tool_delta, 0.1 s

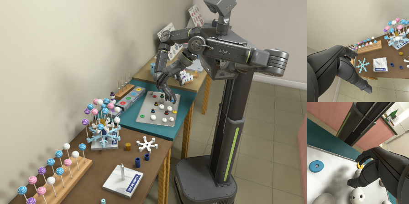R 128 1016 1537, 0 100 0, 82 0 -58, 52, tips 13 7 105, 20 72 106, 5 72 105, -8 34 56, -17 33 50. L 72 527 919, 0 100 0, 98 0 17, 81, tips 13 10 103, 18 -89 104, 3 -90 105, -11 -90 102, -24 -88 86. Base. Camera 1058, 0 56 83, 100 0 0

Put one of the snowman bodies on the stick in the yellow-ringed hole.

R489504493500500500501t500500500m500500500r500500500l500500500 L500500500500500500500 B500500500
